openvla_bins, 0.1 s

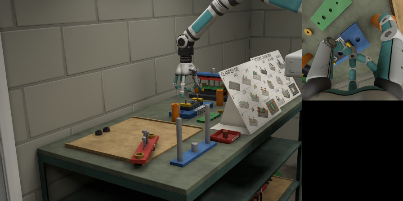R 178 -44 1919, 4 97 23, -81 -10 57, 17, tips 0 -16 131, 89 -29 145, 10 13 132, -10 13 131, -90 -29 145. Base. Camera 544, -4 -97 -23

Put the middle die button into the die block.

134 126 144 128 128 128 3 128 128 128 128 128 128 128 128 128 128 128 128 128 128 128 128 128 128
